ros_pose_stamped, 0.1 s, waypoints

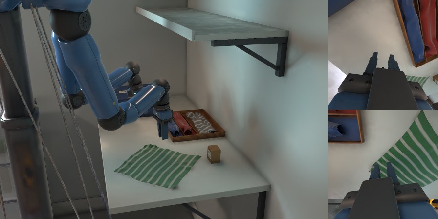R 434 85 74, 5 0 -100, 14 -99 1, 23. L 396 332 103, 18 1 -98, 74 -66 13, 33. Base. Camera 45 -1232 709, 27 90 -35, 96 -29 -1
right_pose: {position: {x: 0.4344, y: 0.0853, z: 0.0740}, orientation: {x: 0.997, y: 0.068, z: 0.023, w: 0.002}}
right_gripper: {position: 0.0229}
left_pose: {position: {x: 0.3964, y: 0.3321, z: 0.1029}, orientation: {x: 0.907, y: 0.411, z: 0.082, w: 0.034}}
left_gripper: {position: 0.0330}
base: {forward: 0.0000, left: 0.0000, turn_left: 0.000}

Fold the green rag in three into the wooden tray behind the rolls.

right_pose: {position: {x: 0.4408, y: 0.0784, z: 0.0754}, orientation: {x: 0.993, y: 0.111, z: 0.023, w: 0.003}}
left_pose: {position: {x: 0.3955, y: 0.3260, z: 0.1015}, orientation: {x: 0.919, y: 0.384, z: 0.081, w: 0.032}}
base: {forward: 0.0000, left: 0.0000, turn_left: 0.001}
